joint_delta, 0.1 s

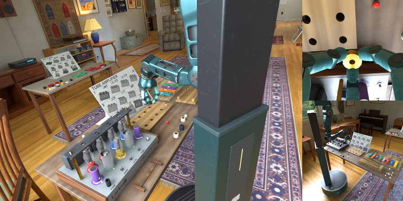R joints -20 -15 117 -17 -66 -155, 349 63 169, 0 -1 -100, -100 7 0, 21, tips 0 -18 152, 15 9 152, -17 10 152. Torso joints 842. Base. Camera -458 447 627, 80 -39 -45, -49 -86 -12

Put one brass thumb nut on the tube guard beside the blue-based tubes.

R406523540543453433485t500515493i481489489m521488488 B500500500
